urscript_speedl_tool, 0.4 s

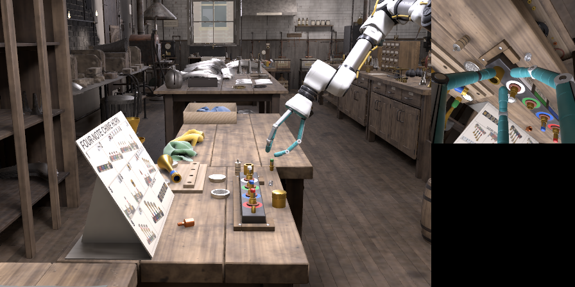R 181 361 1518, -53 84 -8, 29 9 -95, 26, tips 0 -19 200, 17 10 199, -17 10 200. Base. Camera 471, 0 22 98, 100 1 0

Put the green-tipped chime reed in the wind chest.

speedl(in_tool([0.078, -0.186, -0.002, 0.05, 0.75, 0.86]), a=5)
rq_move(217)
set_thumb([0.000, 0.000, 0.000])
set_index([0.000, 0.000, 0.000])
set_middle([0.000, 0.000, 0.000])
set_base([0.000, 0.000, 0.000])
